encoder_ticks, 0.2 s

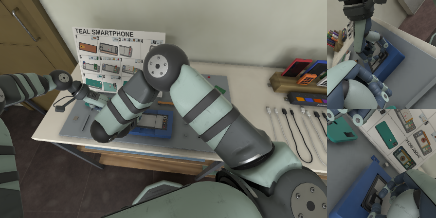R joints 112 -19 55 100 77 8 56, 444 11 50, 3 0 -100, 86 -50 3, 6, tips 14 26 90, 15 51 92, 6 38 54, -8 36 48. L joints 114 6 -1 71 -51 -50 -80, 514 121 86, 0 -1 -100, 38 93 0, 0, tips 18 -37 67, 15 -39 104, 5 -36 62, -8 -33 56. Torso joints 760. Base. Head -18 57. Camera 122 -19 629, 51 -17 -84, -31 -95 0
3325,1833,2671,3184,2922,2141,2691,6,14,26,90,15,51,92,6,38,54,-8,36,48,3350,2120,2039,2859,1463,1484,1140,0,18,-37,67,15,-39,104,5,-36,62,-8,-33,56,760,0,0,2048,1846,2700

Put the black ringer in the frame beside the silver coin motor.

3322,1828,2668,3180,2924,2142,2694,0,14,31,89,16,47,90,6,37,54,-8,35,48,3350,2120,2039,2858,1463,1483,1140,0,18,-37,68,15,-40,105,5,-36,62,-8,-33,56,760,0,0,2048,1848,2700
